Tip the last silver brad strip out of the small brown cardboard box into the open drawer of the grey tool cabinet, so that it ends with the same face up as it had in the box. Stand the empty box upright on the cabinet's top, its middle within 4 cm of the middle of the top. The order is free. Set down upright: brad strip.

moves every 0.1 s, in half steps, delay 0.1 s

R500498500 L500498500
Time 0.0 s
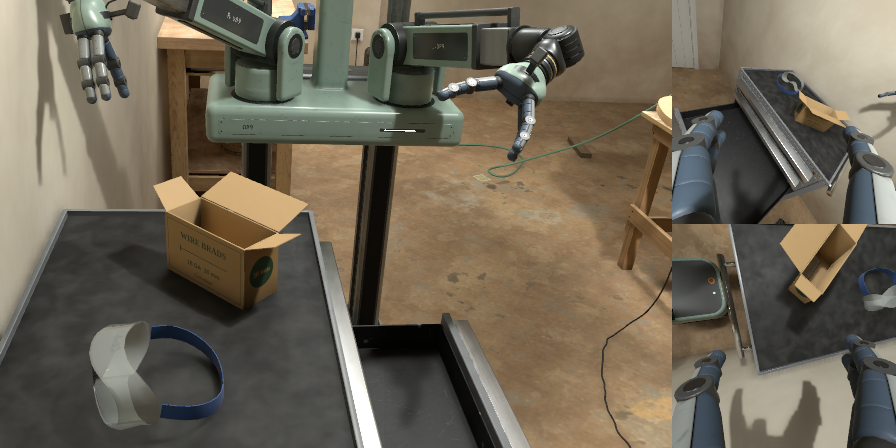C527 R413589538527593475501474403126t500425646i512574647m488574647e409543572 L564587525435538434425461553126t500575645i512426647m488426647e593569587

R500502500 L500502500
R500512500e500512500 L500512500e498514499
R500526500e500526500 L500526500e500528500
R500540500e500542500 L500542500e500542500
R500554500e500556500 L500554500e500556500
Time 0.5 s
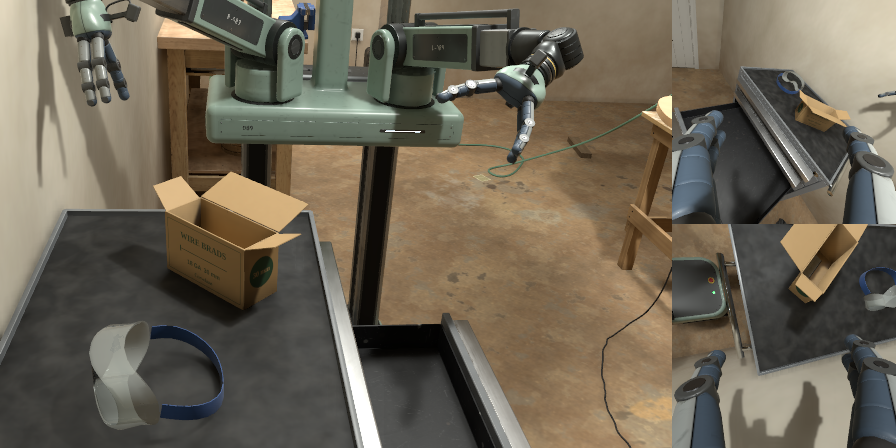C527 R413591538527593475501474403126t500425646i512574647m488574647e409546572 L564589525435538434424461553126t500575645i512426647m488426647e593573587

R500564500e500564500 L500564500e500564500
R502560501e500560500 L502560501e500562500
R502550501e500552500 L502550501e500552500
R502546501e500548500 L502548501e500550500
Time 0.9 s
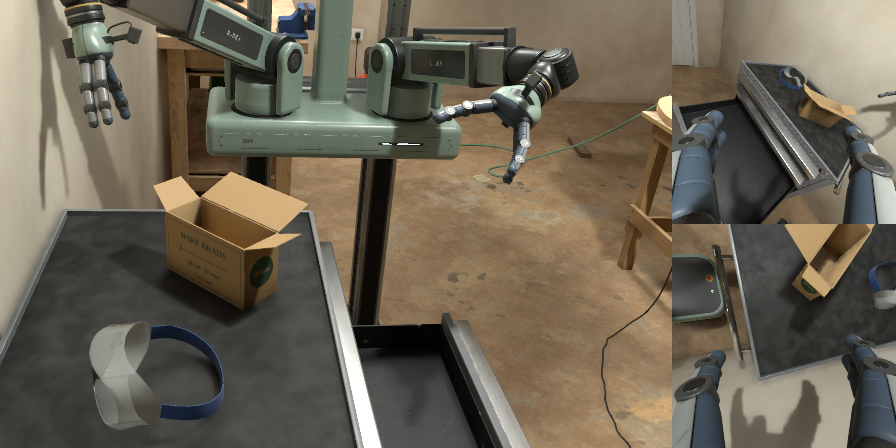C527 R413601538527593475501474403126t500425646i512574647m488574647e409555572 L564599525435538434425461553126t500575645i512426647m488426647e593582587

R500546500e500548500 L500546500e500548500
R500550500e500552500 L500550500e500552500
R500556500e500558500 L500556500e500558500
R500560500e500562500 L500560500e500562500
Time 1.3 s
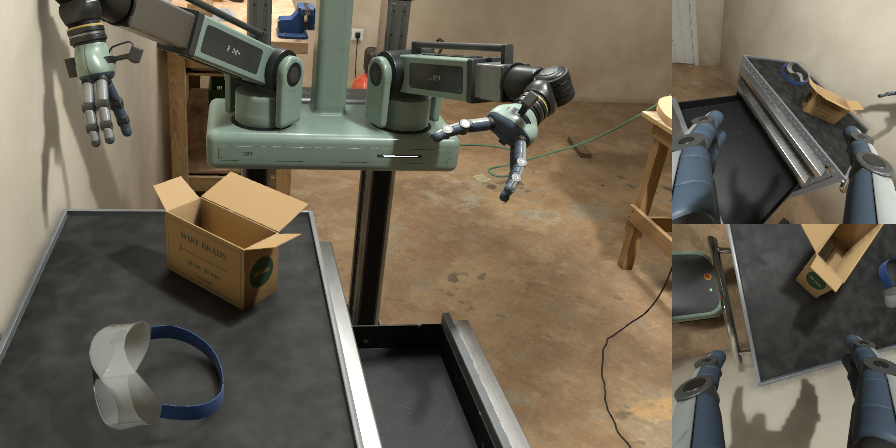C527 R413609538527593475501474403126t500425646i512574647m488574647e409564572 L564607525435538434424461553126t500575645i512426647m488426647e593590587

R500562500e500564500 L500562500e500564500
R500562500e500562500 L500562500e498564499
R500556500e500558500 L500556500e500558500
R500556500e500558500 L500556500e500558500
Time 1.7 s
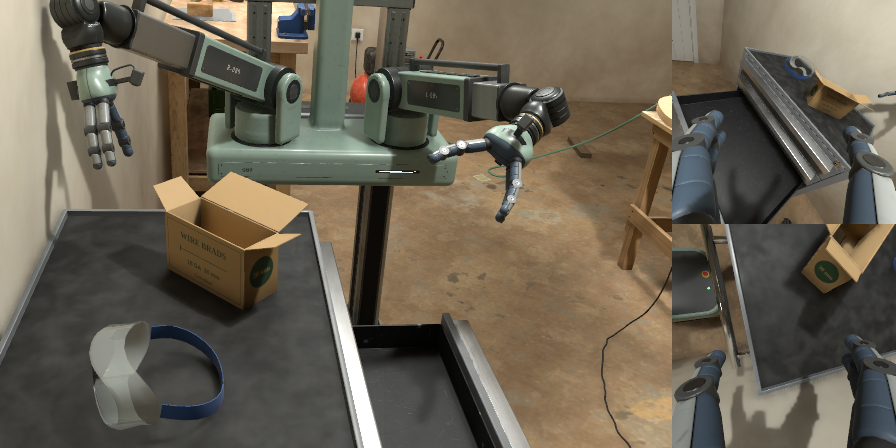C527 R413618538527593475501474403126t500425646i512574647m488574647e409571572 L564616525435538434424461553126t500575645i512426647m488426647e593598587

R500556500e500558500 L500556500e500558500
R502552501e500554500 L500552500e500556500
R502540501e500544500 L502540501e501544498
R502524501 L502526501
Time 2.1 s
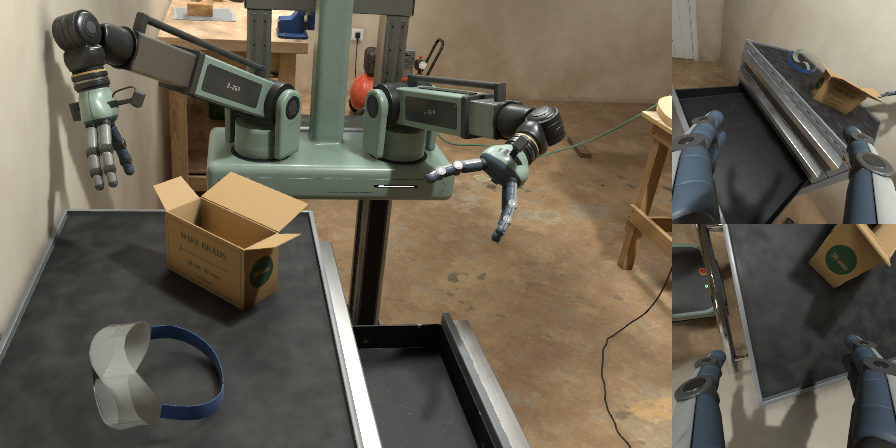C527 R413628538527593475501474403126t500425646i512574647m488574647e409582572 L564626525435538434425461553126t500575645i512426647m488426647e593609587

hold
hold
hold
hold
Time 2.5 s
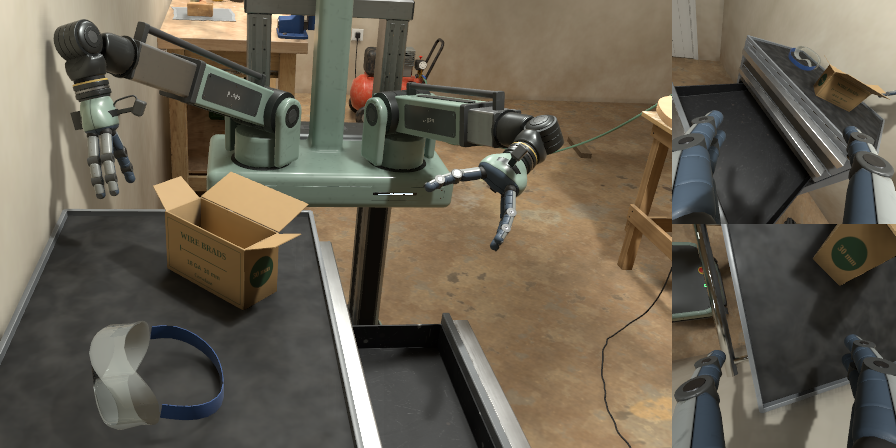C527 R413630538527593475501474403126t500425646i512574647m488574647e409583572 L564628525435538434424461553126t500575645i512426647m488426647e593611587

hold
R511502493495508496500t500506500i500495500m500495500 L527498502500494500500
R523504489491516490500t500510500 L555498506500488500500
R538506484487524482500t500504500 L591498514500482500500
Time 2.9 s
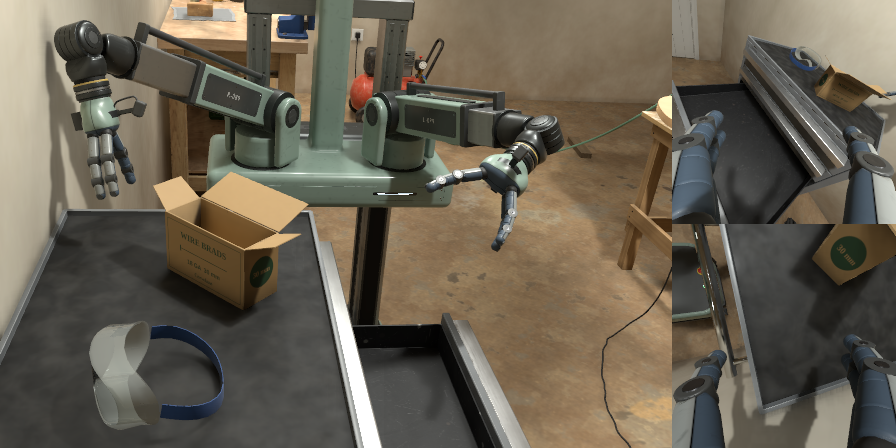C527 R414630537527593474499473404126t500428646i512571647m488571647e409584572 L566628525436538434424461552126t500575645i512426647m488426647e593611587

R547504481485530477500t500503500i500496500m500496500 L612498520500478500500
R553504479482532474500t500501500i500496500m500496500 L626496528500474500500
R553502477483534472500i500496500m500496500 L633496532500472500500
R549500478484534468500i500499500m500499500 L627496537500474500500
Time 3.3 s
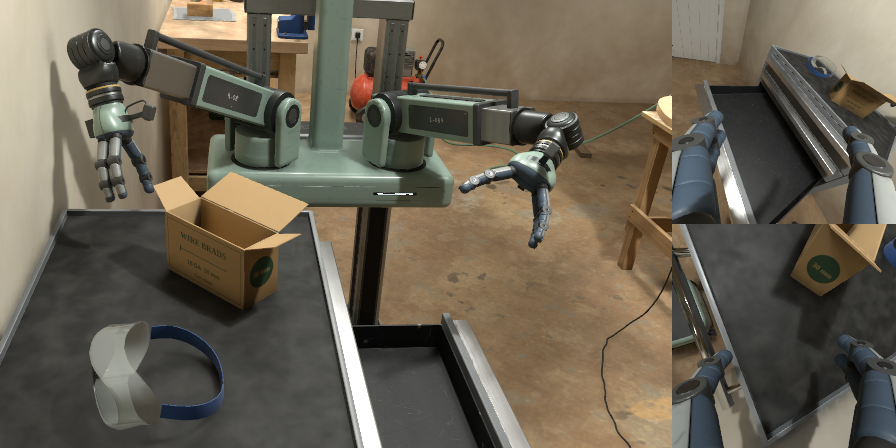C527 R422631533534585460477466409114t500434646i512565647m488565647e414589577 L586628529445538425417461541126t500575645i512426647m488426647e605610594

R544498478485534465500t500508502i500494501m500494501 L618498538500476500500
R536496477486534463500t500501500i500498500m500498500 L598498534500480500500
R530496477487532461500t500508501i500493501m500493501 L579498529500482500500
R524496475487530461500t500499500i500500499m500500499 L551498519
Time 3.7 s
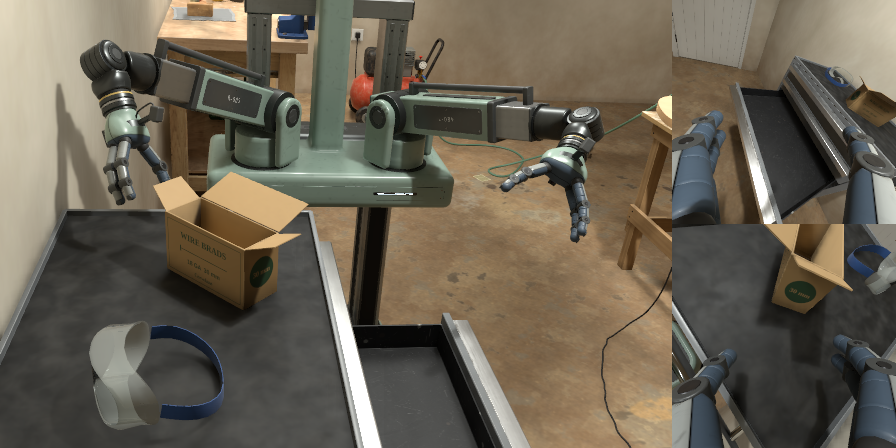C527 R429631530540574447454466418106t500438647i512561647m488561647e416594582 L603628534454538419413461531126t500575645i512426647m488426647e614610601

R520496475487528461500t500497499i500503499m500503499
R518496475487528459500
R516494474486526456500
R516494474486526456500
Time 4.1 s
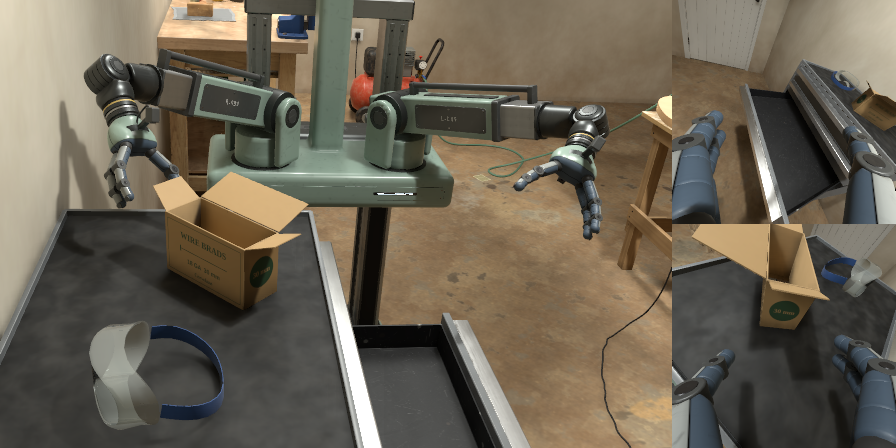C527 R432630525546561435436473428111t500435646i512563647m488563647e417601584 L607627535457538418413461528126t500575645i512426647m488426647e616610603

R514496473487524455500
R514496475487522455500
R511496476487520455500
R509496482487518459500
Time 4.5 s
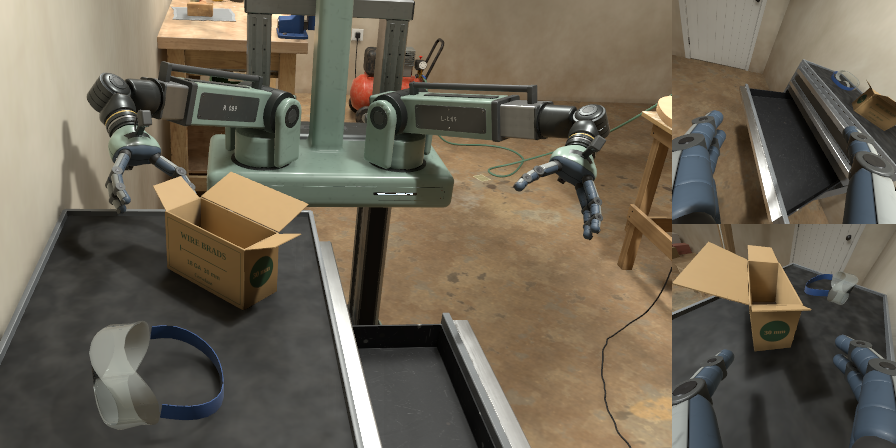C527 R434629521551543426422486439112t500435646i512564647m488564647e417608586 L607627535457538418412461528126t500575645i512426647m488426647e616610603

R507496486489516462500
R505498491488514468500
R504498495490512475500
R503498499493510485500
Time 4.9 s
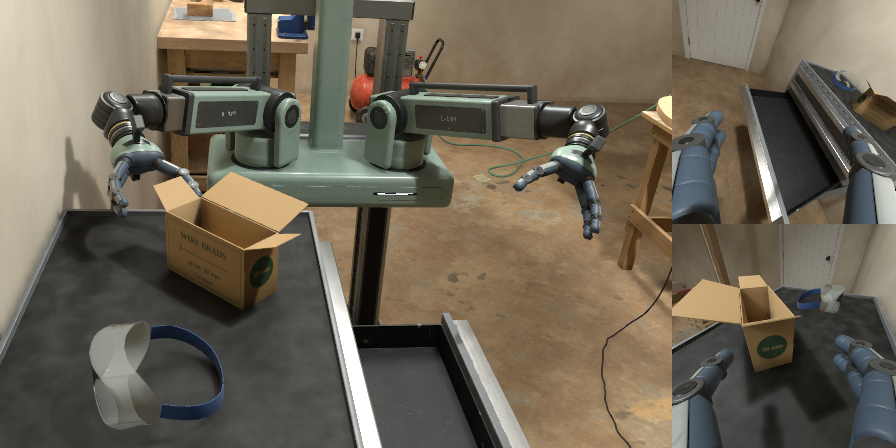C527 R435628519551529419416498446112t500435646i512564647m488564647e418615589 L607627535457538418412461528126t500575645i512426647m488426647e616610603

hold
hold
R500500500501500498500
hold
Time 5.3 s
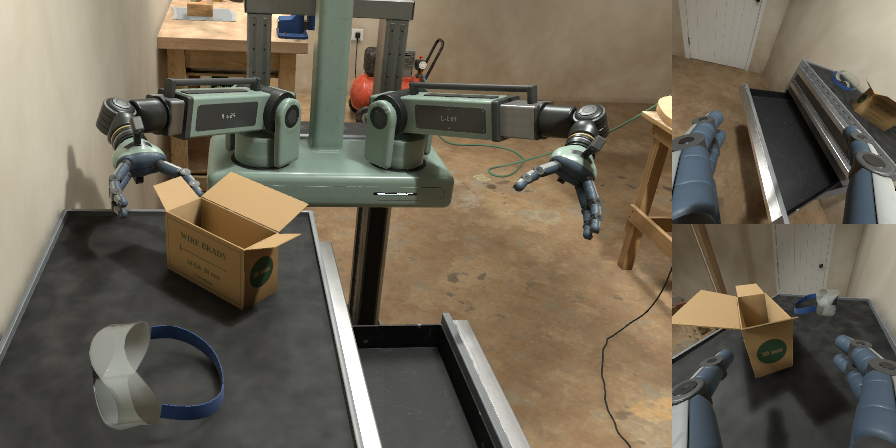C527 R435628519550526417414500448112t500435646i512564647m488564647e419616590 L607627535457538418412461528126t500575645i512426647m488426647e616610603

hold
hold
R521506482500490500500t500512500i500489500m500489500
R540514466499482502500t500508501i500495501m500495501
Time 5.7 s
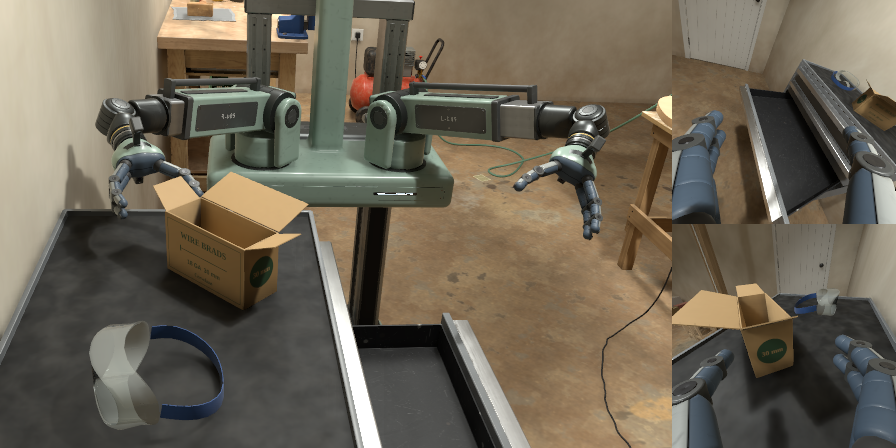C527 R436628519551526418415500447109t500436646i512562647m488562647e419617589 L607627535457538418412461528126t500575645i512426647m488426647e616610603

R564522447499472502500t500504500i500496500m500496500
R574526438499466502500t500499500i500496500m500496500
R577528437500466500500t500499499i500496499m500496499
R574526440500466500500t500501500i500496500m500496500
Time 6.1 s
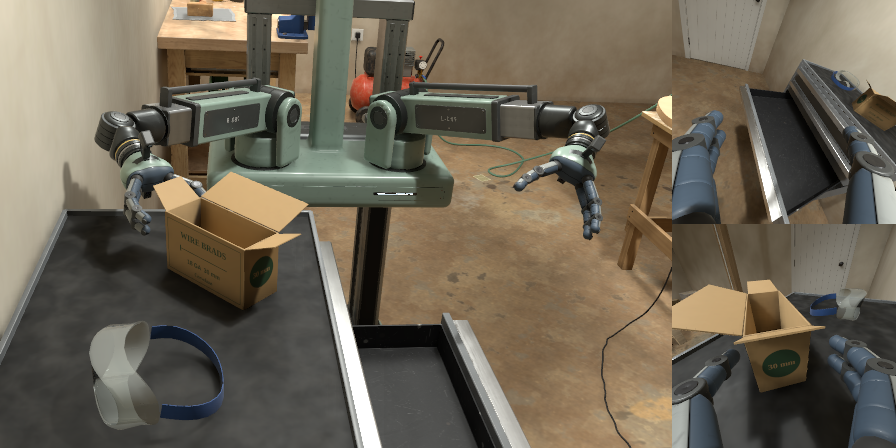C527 R447632510563526427425500434097t500441646i512555647m488555647e420619576 L607627535457538418412461528126t500575645i512426647m488426647e616610603

R561522450500472500500t500504499i500497500m500497500
R549516461500478500500t500504500
R531510475500486500500i500499500m500499500
Rt500509500i500491500m500491500
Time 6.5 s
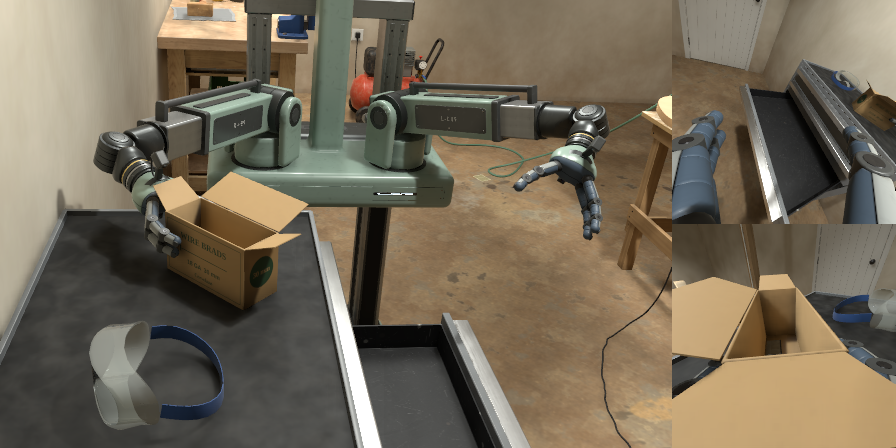C527 R456635503573526436434500425091t500445646i512553647m488553647e422621564 L607627535457538418412461528126t500575645i512426647m488426647e616610603

Rt500501500i500499500m500499500
Rt500506500i500495500m500495500
Rt500497500i500504500m500504500
hold
Rt500503500i500495500m500495500
R500498500t500506500i500495500m500495500
hold
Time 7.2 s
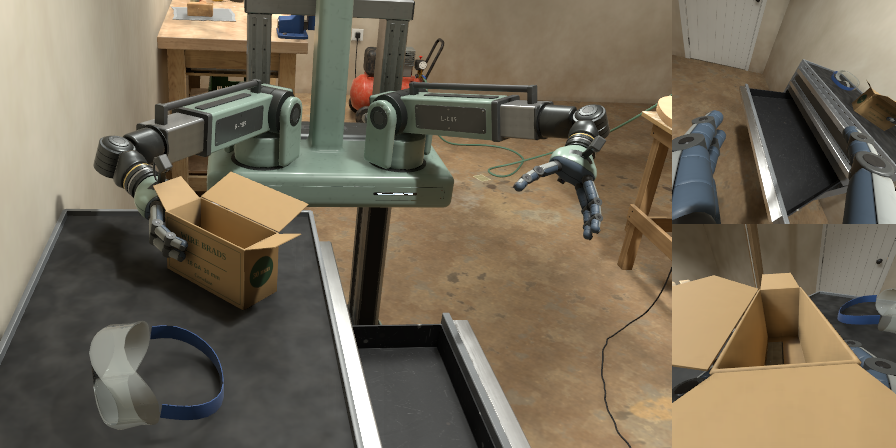C527 R456636502573526437435500424082t500449646i512549647m488549647e422622563 L607627535457538418412461528126t500575645i512426647m488426647e616610603

Rt500504500i500495500m500495500
Ri500495500m500495500
hold
Rt500498500i500500499m500500499
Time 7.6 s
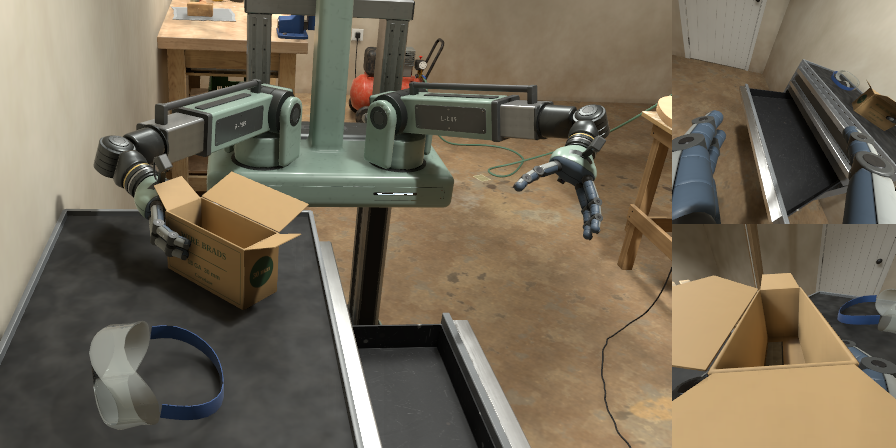C527 R456635502573526437435500424073t500453646i512544647m488544647e422622563 L607627535457538418412461528126t500575645i512426647m488426647e616610603

Rt500504500i500497500m500497500
Rt500511499i500493499m500493499
Rt500515499i500489500m500489500
Rt500513499i500489499m500489499
Rt500515498i500486499m500486499
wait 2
R500474500
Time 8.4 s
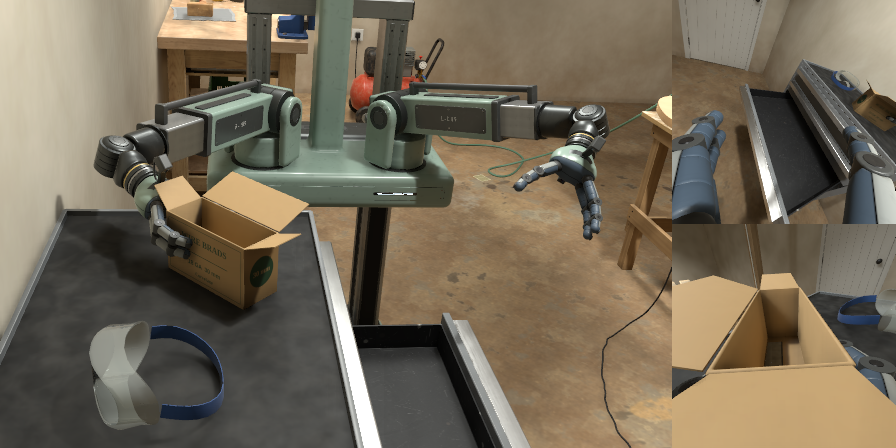C527 R456635502573526437435500424069t500455645i512541647m488541647e422622563 L607627535457538418412461528126t500575645i512426647m488426647e616610603

R504448500500498500500
R530428505504490506500
R560422510508478512500
R589430514513468518500
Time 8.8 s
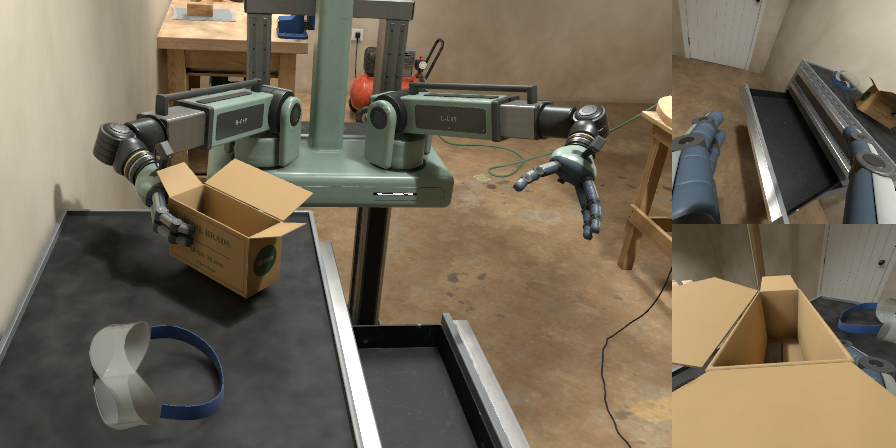C527 R460627503575529441438500421069t500455645i512541647m488541647e424613562 L607627535457538418412461528126t500575645i512426647m488426647e616610603

R605442516515462523500
R613456517516460525500
R615468517516460527500
R615480517515460529500
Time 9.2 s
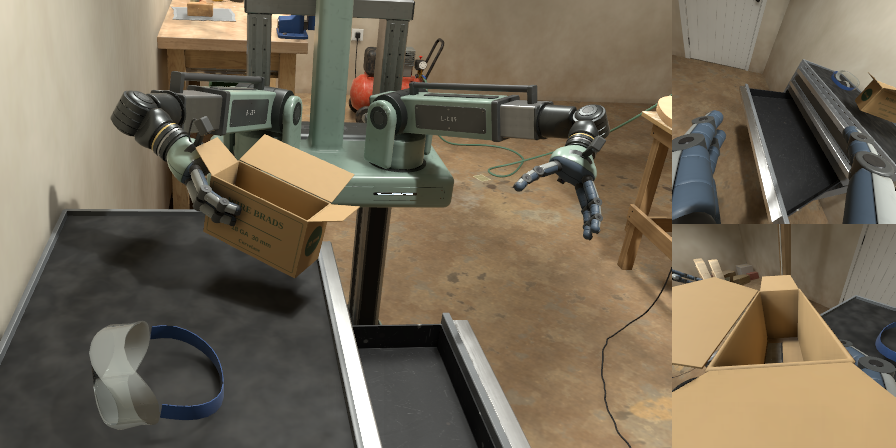C527 R477619506581544461456500410069t500455645i512541647m488541647e435600553 L607627535457538418412461528126t500575645i512426647m488426647e616610603

R613488517512460530500
R609498517512460532500
R604508518510460531500
R600518518509460533500
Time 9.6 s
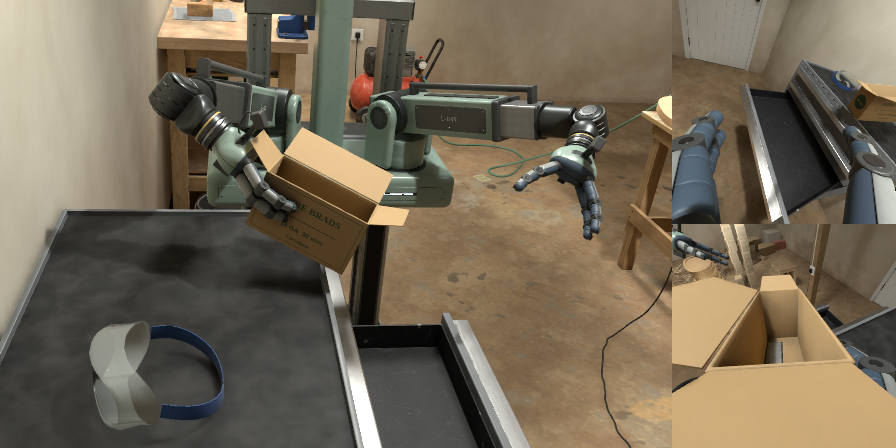C527 R495619509578560482477500403069t500455645i512541647m488541647e450591544 L607627535457538418412461528126t500575645i512426647m488426647e616610603

R598526517507460533500
R596536518505460534500
R594544518503460533500
R589552518501460532500
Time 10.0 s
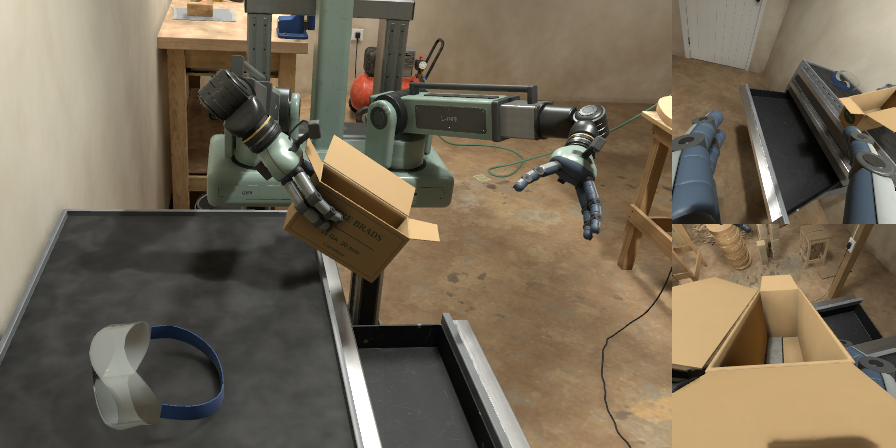C527 R510625512568573500499501400069t500455645i512541647m488541647e468588536 L607628535457538418412461528126t500575645i512426647m488426647e616610603

R587556519499462532500
R582560520497460531500
R582562520494460532500
R578566520493458530500
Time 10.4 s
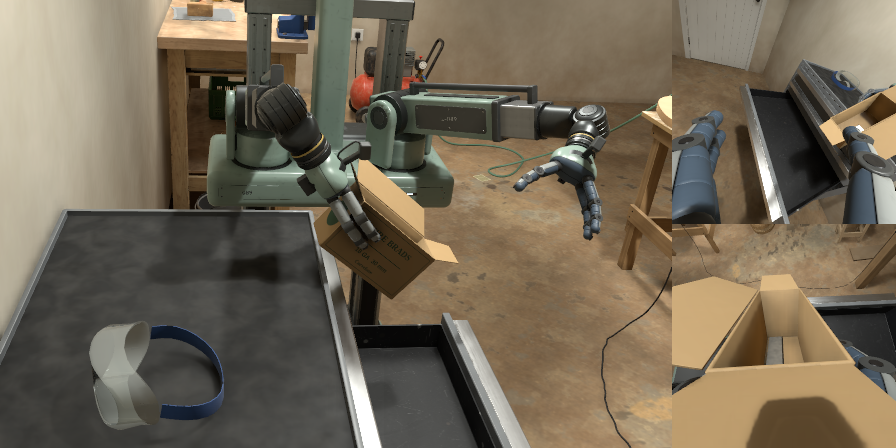C527 R523635516553584512520502402069t500455645i512541647m488541647e487591532 L607628535457538418412461528126t500575645i512426647m488426647e616610603

R576568520491458529500
R571568522493456525500
R567570521492456522500
R563568521490454520500
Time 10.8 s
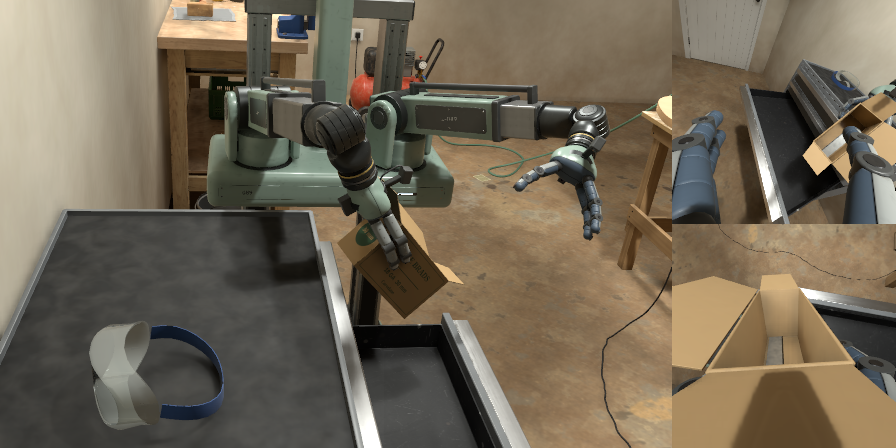C527 R533645519538591518539502408069t500455645i512541647m488541647e501595531 L607628535457538418412461528126t500575645i512426647m488426647e616610603

R559566520490454515500
R551558517491458514500
R542548513492464510500
R528532510495476507500
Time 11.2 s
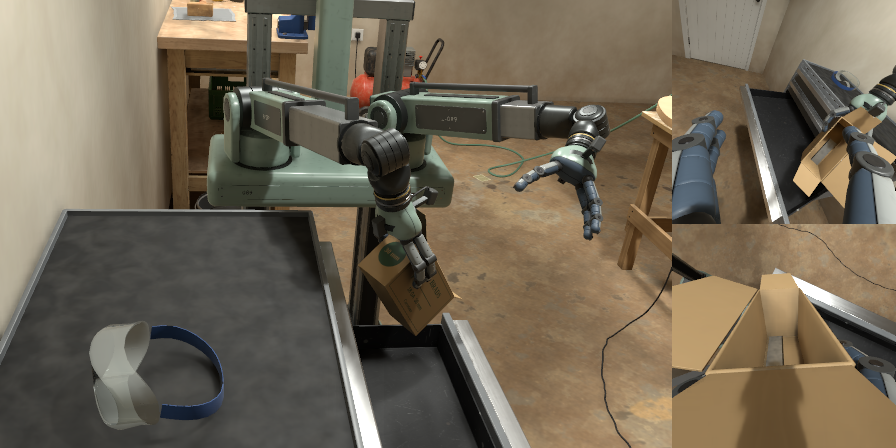C527 R543656522523595521562502422069t500455645i512541647m488541647e519603531 L607628535457538418412461528126t500575645i512426647m488426647e616610603

hold
R506504502499494502500
hold
hold
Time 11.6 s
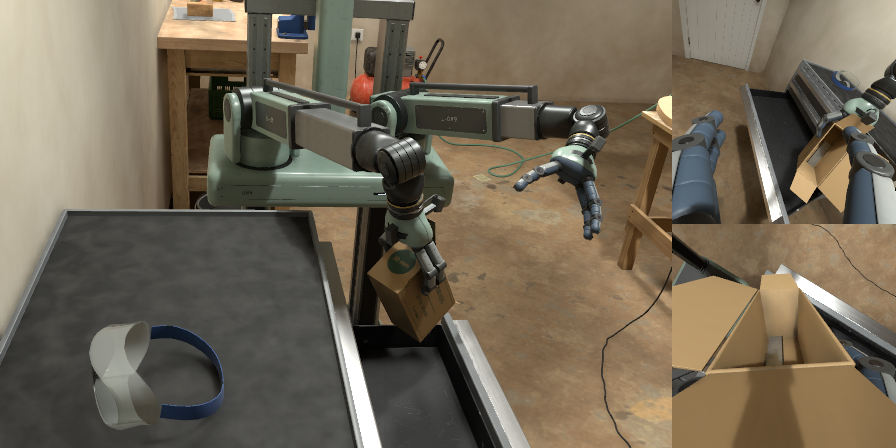C527 R545659522520596522567503426069t500455645i512541647m488541647e522605532 L607628535457538418412461528126t500575645i512426647m488426647e616610603

hold
R497498501
hold
R496496500
hold
R497496501
hold
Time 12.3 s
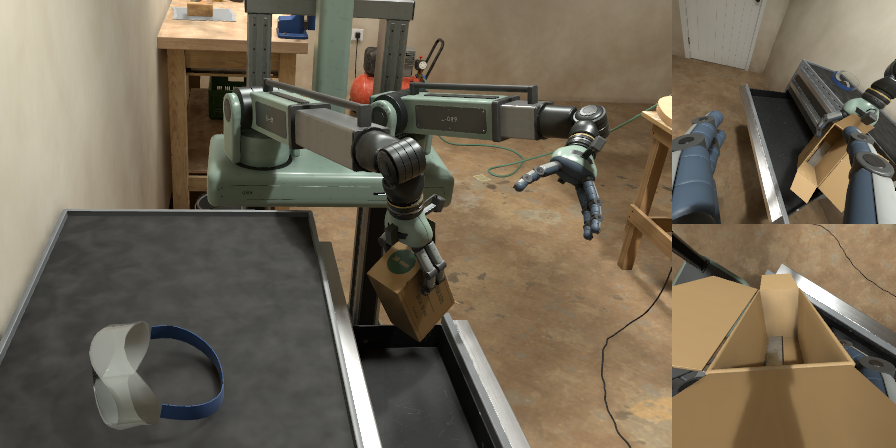C527 R545658522520596522567503426069t500455645i512541647m488541647e522605532 L607628535457538418413461528126t500575645i512426647m488426647e616610603

hold
R499498502493496506500
R499498502486492514500
R501496503476488523500
R503496503470486529500
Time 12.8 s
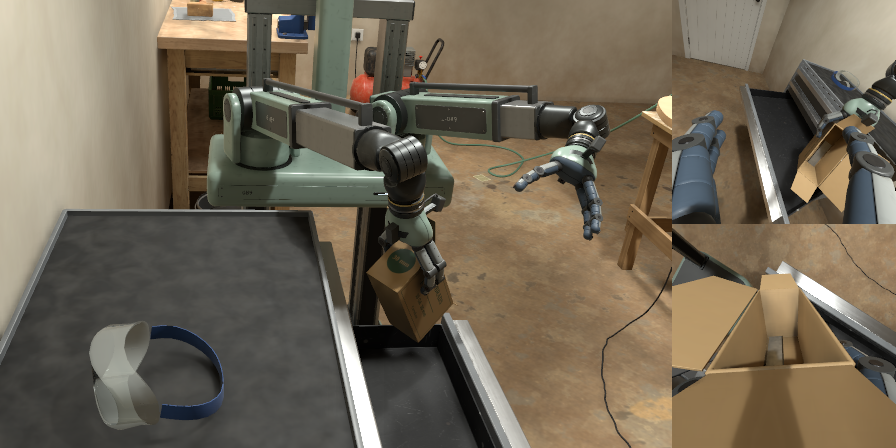C527 R545659523516597518568502427069t500455645i512541647m488541647e525604535 L607628535457538418412461528126t500575645i512426647m488426647e616610603

R505496504466486534500
R505496504465484536500
R503498503463486535500
R502498505462486533500
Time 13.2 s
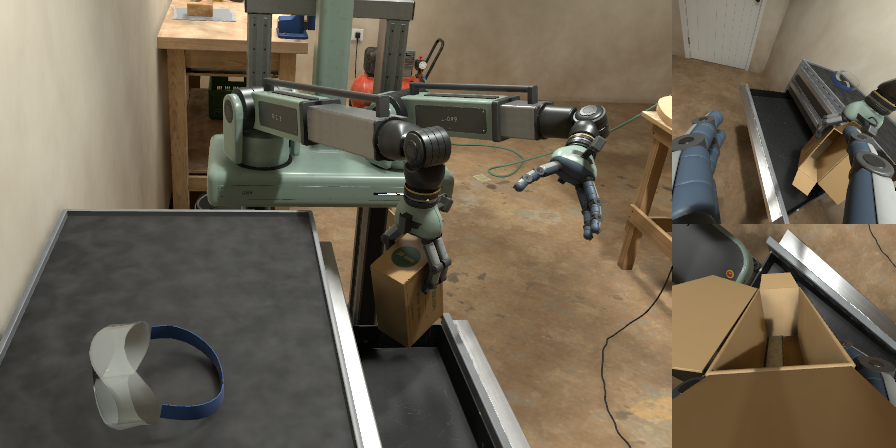C527 R545658523497600501574503432069t500455645i512541647m488541647e535603544 L607628535457538418413461528126t500575645i512426647m488426647e616610603

R502498505460486532500
R502498505463484531500
R501498503472484524500
R499498502487486512500
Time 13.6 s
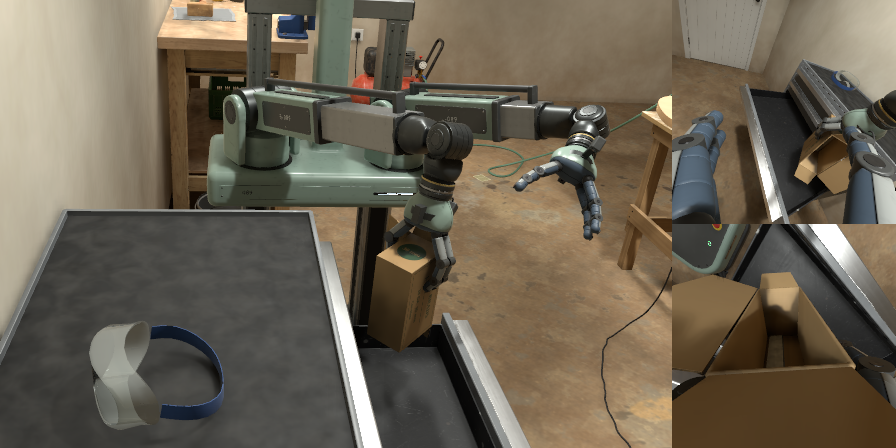C527 R545658523481596480578503438069t500455645i512541647m488541647e543605556 L607628535457538418413461528126t500575645i512426647m488426647e616610603

R498498499506486496500
R497496497523486483500
R495496496534486476500
R495496496539486474500
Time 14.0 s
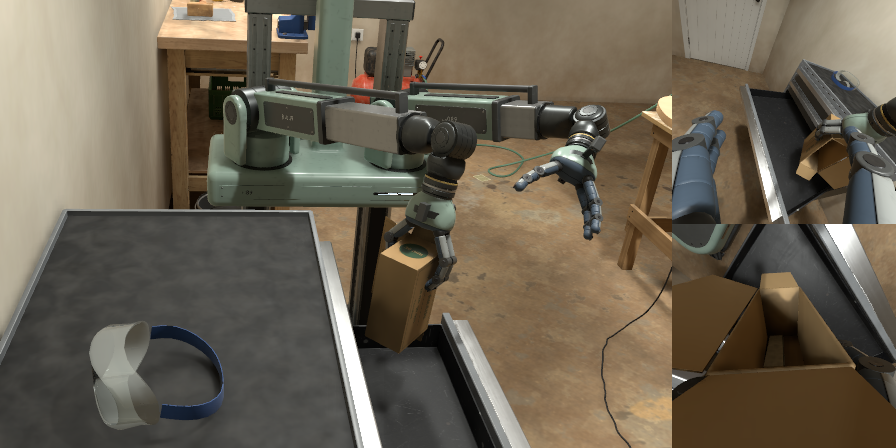C527 R545659523482596479583503444069t500455645i512541647m488541647e541605555 L607628535457538418413461528126t500575645i512426647m488426647e616610603

R497496497534486478500
R497496497526486482500
R496496499517490489500
R498498499508494495500
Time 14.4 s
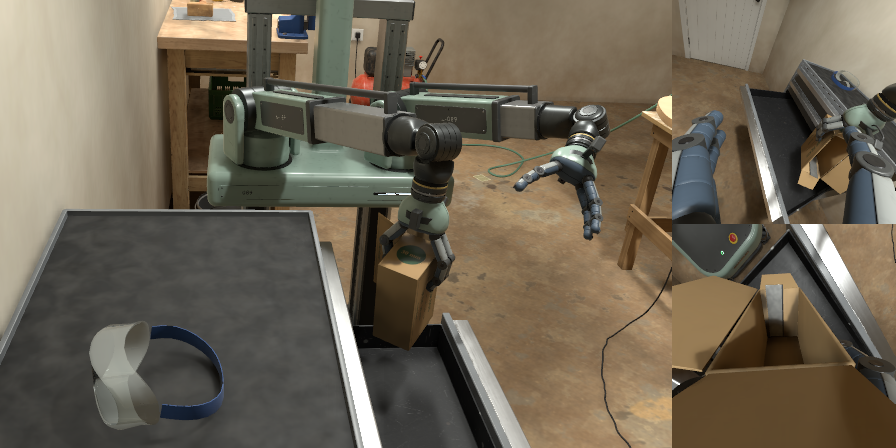C527 R545658523495600496587503451069t500455645i512541647m488541647e535603546 L607628535457538418413461528126t500575645i512426647m488426647e616610603

hold
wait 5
R500498500
hold
hold
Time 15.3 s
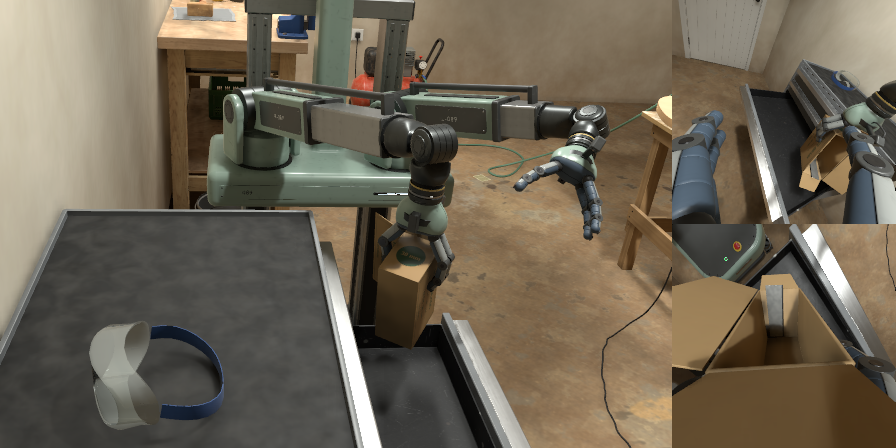C527 R545658523497600500588502453069t500455645i512541647m488541647e534602544 L607628535457538418413461528126t500575645i512426647m488426647e616610603

R506498502501490503500
R509496505504480506500
R516494508505468508500
R520492510507460511500
R524490511507454511500
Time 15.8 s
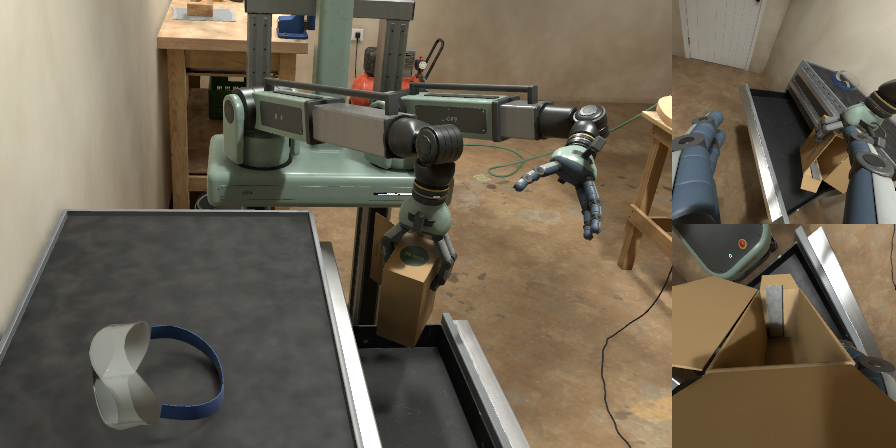C527 R547658523494600501593506463069t500455645i512541647m488541647e538602543 L607628535457538418412461528126t500575645i512426647m488426647e616610603

R525488514506450513500
R526484516505450515500
R526482516504450517500
R528478517501452520500
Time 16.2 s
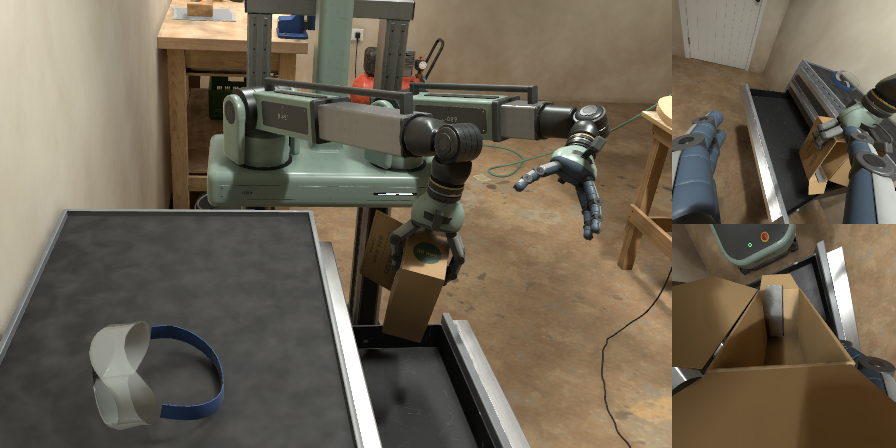C527 R550656525486599502598514489069t500455645i512541647m488541647e546601545 L607628535457538418413461528126t500575645i512426647m488426647e616610603

R525476514501452522500
R521472512499452521500
R515468510498452523500
R510462508496452522500
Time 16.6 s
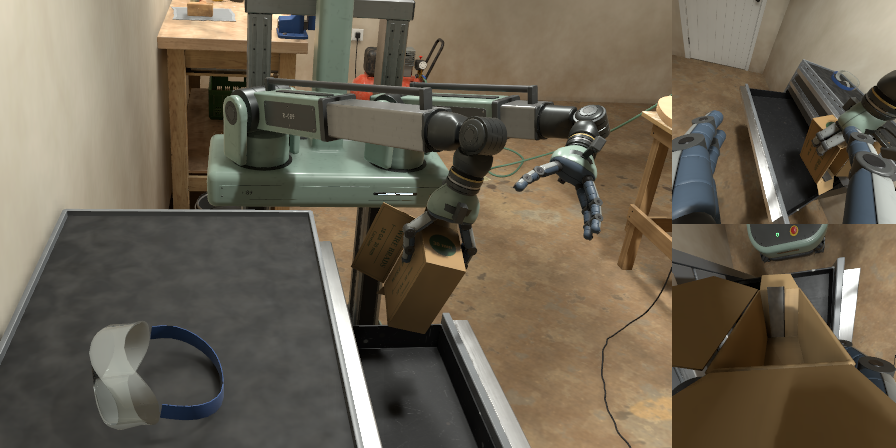C527 R554653528475597497596525515069t500455645i512541647m488541647e555599549 L607628535457538418413461528126t500575645i512426647m488426647e616610603

R505456504495452524500
R501448503494454523500
R500442500494454523500
R502432501491454524500
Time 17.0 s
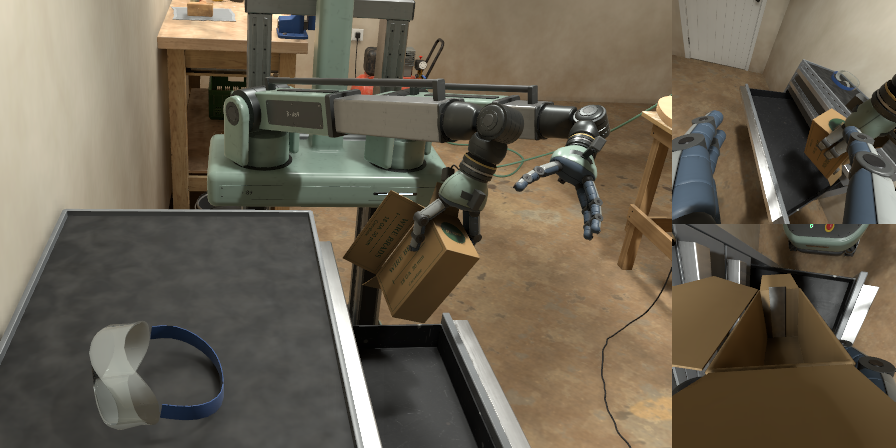C527 R555646528465593487585537538069t500455645i512541647m488541647e560595555 L607628535457538418413461528126t500575645i512426647m488426647e616610603

R504426501487456523500
R507420503485456524500
R507424503480458525500
R503434503477460528500
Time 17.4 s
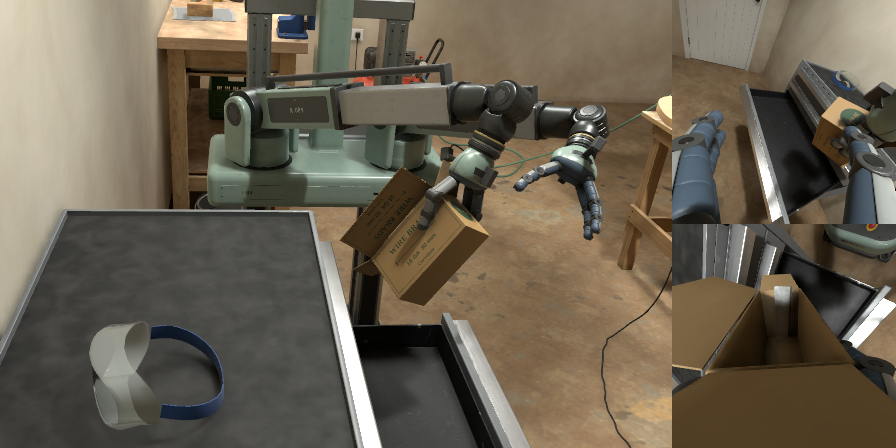C527 R556635528459587471567550554069t500455645i512541647m488541647e564588563 L607628535457538418413461528126t500575645i512426647m488426647e616610603

R499448504474462529500
R493466506472466530500
R491482507470468529500
R489496513468470529500
